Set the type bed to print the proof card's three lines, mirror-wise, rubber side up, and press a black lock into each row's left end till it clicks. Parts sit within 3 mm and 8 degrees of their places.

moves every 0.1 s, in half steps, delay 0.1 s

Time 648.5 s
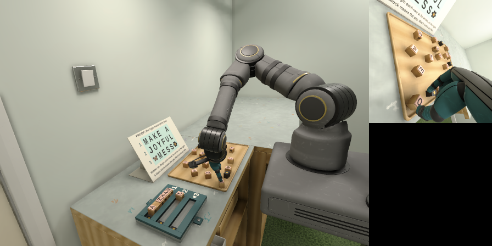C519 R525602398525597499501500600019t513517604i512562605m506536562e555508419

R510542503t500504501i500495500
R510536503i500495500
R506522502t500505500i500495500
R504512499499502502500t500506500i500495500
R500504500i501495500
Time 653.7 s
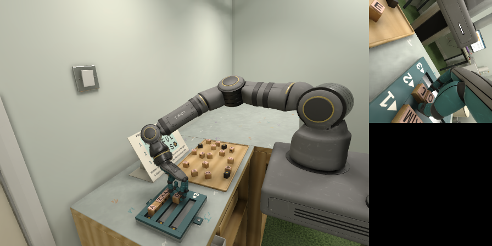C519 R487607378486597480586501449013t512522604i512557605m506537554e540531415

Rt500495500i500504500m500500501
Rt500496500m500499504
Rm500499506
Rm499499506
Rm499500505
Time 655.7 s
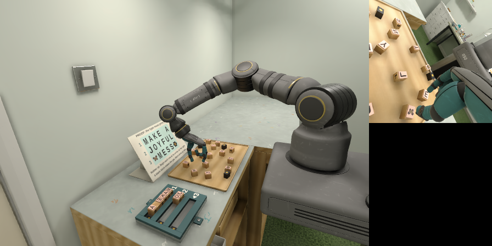C519 R510597425498600491599501488019t513517604i512562605m505536562e558519425

R560510617513468498500
R551516600511474499500
R540518580509478499500
R527520555506486500500
R518518535504490499500e512510508
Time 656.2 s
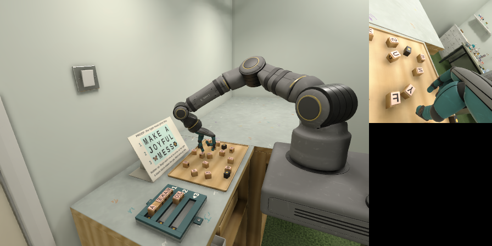C519 R521600446500600498600500508019t513517604i512562605m505536562e563517428

R509512518
R504506508
hold
hold
hold
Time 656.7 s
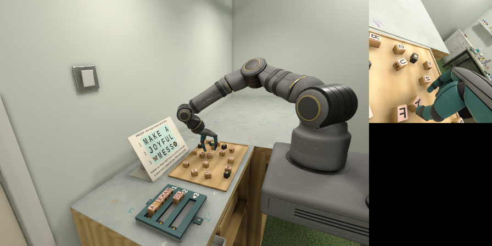C519 R523602451500600500599500512019t513517604i512562605m505536562e565519429

hold
hold
R499500497
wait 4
R500516500
R499534502t500503500i500497500
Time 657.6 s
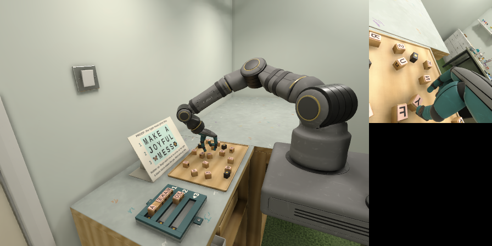C519 R523603451500600500599500512019t513517604i512562605m505536562e565519429

R499542502t500505500i500494500
R499538502
R500524500t500504500i500494500
Rt500504500i500494500
Rt500499500i500498500
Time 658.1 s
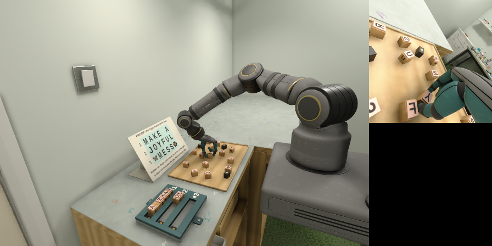C519 R523610451500600500599500512012t513522604i513556606m505536562e563523429

Rt500503499i501495498
R500494500t501508498i502491497m500500498
R500482500t501512497i502489497m500500497
R499464497i501491497
R496450492i501490497m500500497
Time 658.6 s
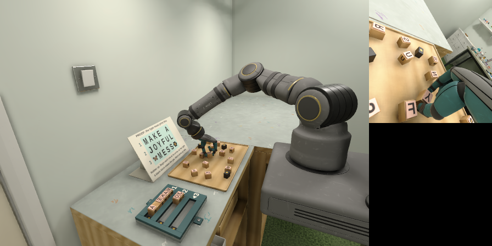C519 R523608451500600500599500512011t513522604i513554605m505536560e563523429

R487446475499506502500
R476450455499510502500m500500497
R464462426499518504500
R453472404501522504500
R442486383500528506500m500500498e465504485
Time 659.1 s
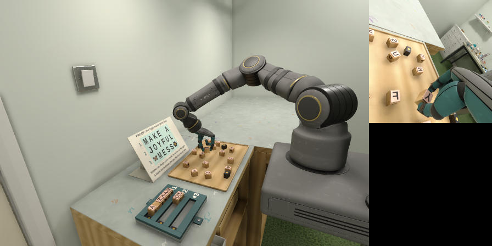C519 R519598442498600500600502505010t513522604i513554605m505536556e563516427

R437494372500530506500
R435498367498532506500
R433498364500532506500m500501498
R433500364500532506500
R433500364500532506500
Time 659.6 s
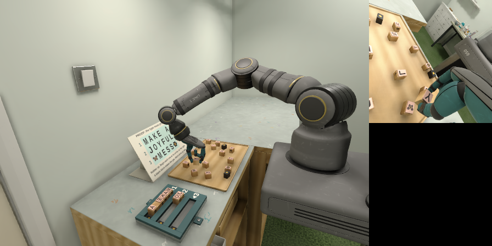C519 R505597414494600502598506482011t513522604i513554605m505537554e554518423

R433500364500532506500
R435498367500532506500
R439500374500530506500
R443500386501528504500
R455500409501524504500
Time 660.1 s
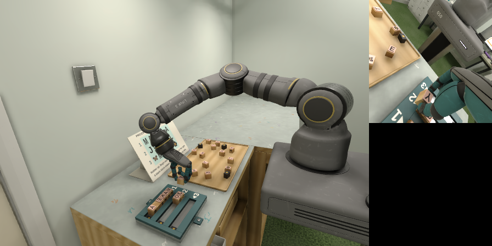C519 R490597385491599505591510460011t513522604i513554605m505537553e541521413

R466504429501518504500
R479510454
R487518473499506502500
R495528490
R497532497
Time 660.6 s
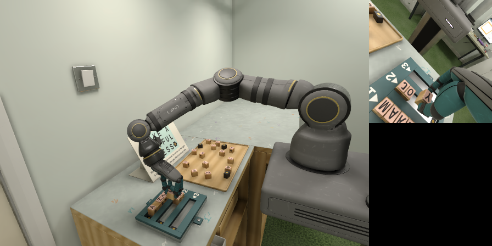C519 R484599372490599506586512451011t513522604i513554605m505537553e534524405

R499524502
hold
hold
hold
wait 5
R505504504503504503500e505502510
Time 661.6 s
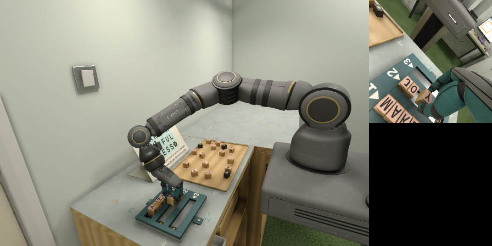C519 R484603372489599506586512450011t513522604i513554605m505537553e533526404

R507508504505508506500
R507512504505508506500
R505512504
R503508503
R504504501
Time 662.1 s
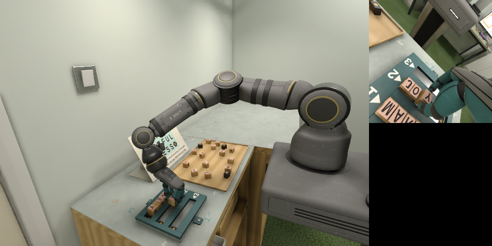C519 R484605373487599509584516447011t513522604i513554605m505537553e535526406

R504502501499500496500t502511497i501491497
R501502503496500492500
R498502506492500485500
R496502507489500482500
R498502508490500484500
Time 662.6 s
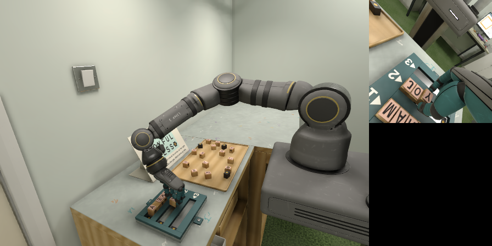C519 R485606373491599507584511447011t513523604i513554605m505537553e534528406

Rt501508498i501492498
R503502505499500497500t500502500i500497500
Rt501499500i500501500
Rt501498500
Rt501498500i500501500
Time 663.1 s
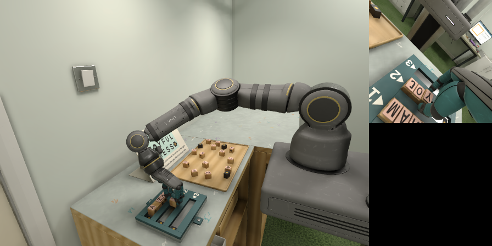C519 R485606374498600503585503447012t512522604i512556605m505537553e532532404

Rt501498500i500502500
Rt500497500i500504500
Rm500500501
Rm500499505
Ri500502500m500500505
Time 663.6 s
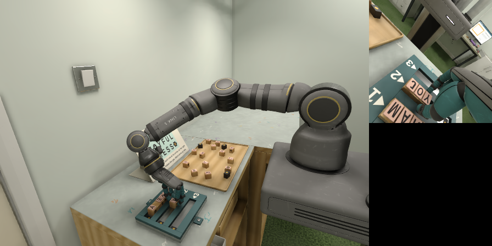C519 R485607374498600503585504447017t513519604i512560605m505537553e532532404

R500498500m500500505
R500486500t499499500m500500505
R501474503m500499503
R503462509500496500500m500500503
R508458521500490500500
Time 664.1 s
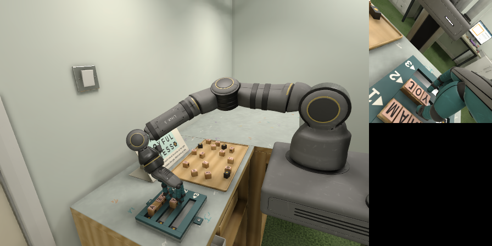C519 R485605374498600503585504447019t513518604i512562605m505536561e533531404

R516460543500476500500
R526468571498464499500
R537480602499446497500
R547490626499434497500
R553496640499426497500
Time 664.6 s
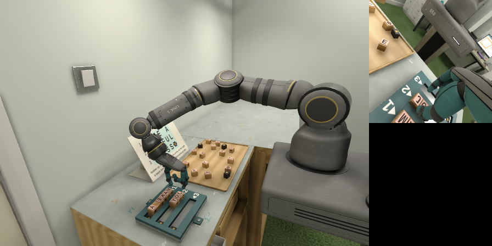C519 R489597385497600502593504464019t512517604i512562605m505537562e536525408

R555498647499422497500
R556500649501422498500
R556500649501420498500
R556500649501420496500e567466542
R554500649501420496500e572468539
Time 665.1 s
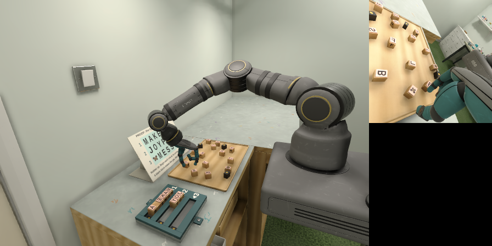C519 R500597416497600500598503521019t512517604i512562605m505537562e547518418

R552504642501424496500e573470535
R549510631501430498500e570474530
R541516609501440498500
R533518590503452499500
R523520562502466501500
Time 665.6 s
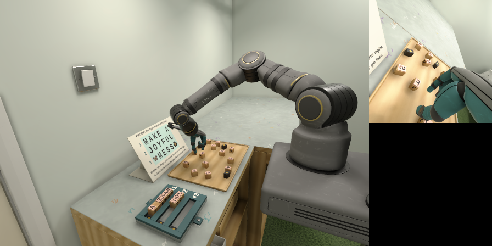C519 R512599447500600499570501572019t512517604i512562605m505537562e564512426

R515518540500478500500
R507514519500488500500
hold
hold
hold
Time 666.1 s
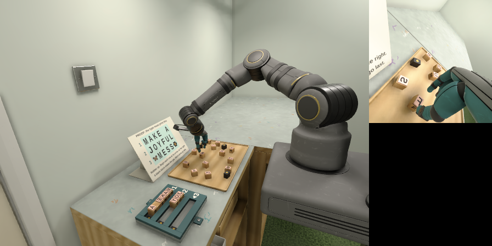C519 R514602454500600500559500580019t512517604i512562605m505537562e566512427

hold
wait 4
R498516499500502500500
R498534499500504500500t500502500i500497500
R498542499t500504500i500495500
R500538500
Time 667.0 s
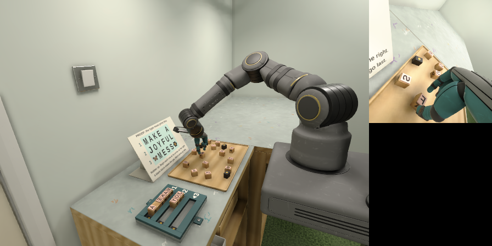C519 R514606454500600500561500579018t512518604i513561605m505537562e565514427

R500524500t500503500i500495500
Rt500503500i500495500
Rt500503500i500495500
Rt500499500i500499499
R500492500t501503499i501495498
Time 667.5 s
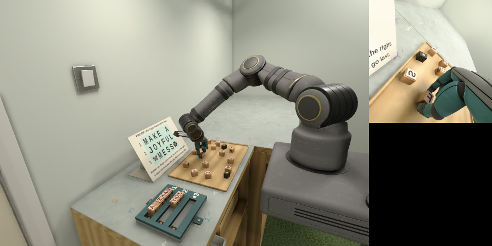C519 R514610454500600500561500579012t512521604i512555606m505537562e564517428

R500484500t501508498i502492497m500500497
R499466497500498500500t501511498i501490498
R496450492500496500500i501491498
R489444474499484502500m500500497e518462491
R482450450497472501500i502490497e516460488
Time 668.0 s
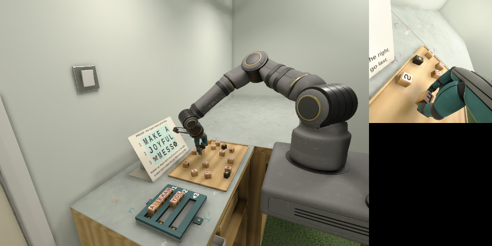C519 R514604453500600500560500580011t513522604i513554605m505537559e565513427

R471462420497454501500m500500497e509460484
R461474396496440501500e500464481
R451486374494428500500m500500497e490470478
R449494362494422500500e483478480
R446498357494418500500e475484480
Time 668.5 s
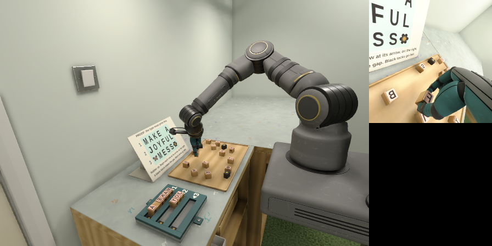C519 R506597433500600497524503597011t513522604i514554605m505537555e566505423

R445500355494416500500m500501498e471490480
R443500354492416500500e465496479
R443500354492416500500e461502477
R443500354492416498500e457508478
R445498355492416498500e453512475
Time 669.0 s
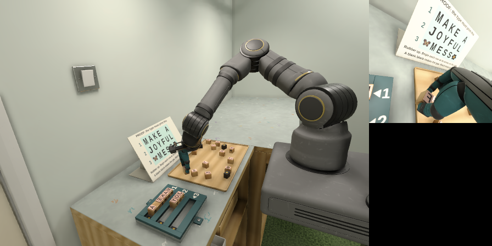C519 R494597401503600493462507592011t513522604i514554605m505538553e559503419

R449500362495420496500e453516475
R453500376495428496500e455518476
R460500400496442499500e461518477
R469504423496456499500e470514482
R482510450498472499500e476516488
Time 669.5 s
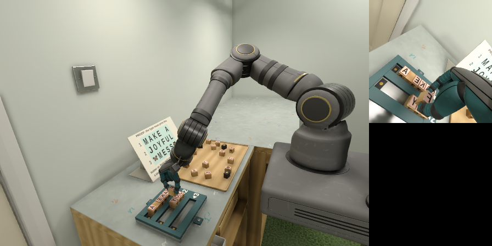C519 R484597374510599494420512559011t513522604i514554605m505538553e549507413

R490520472498482499500
R495528488
R499532497
R500524500
hold
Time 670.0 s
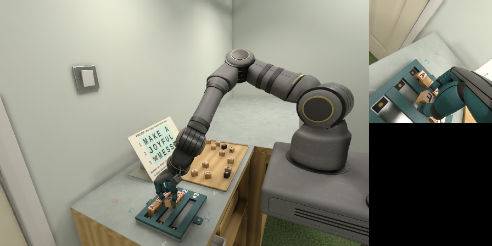C519 R482603368511599494414512550011t513522604i514554605m505538553e544511411

hold
Rt501510497i500491497
hold
hold
hold
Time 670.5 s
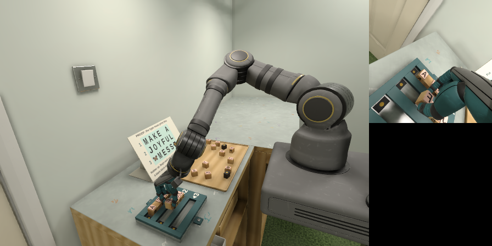C519 R482603368511599494414512550011t513522604i513554605m505538553e544511411

R499504502499502497500
R501508504497502495500
R500512506
R500512506
R498508506
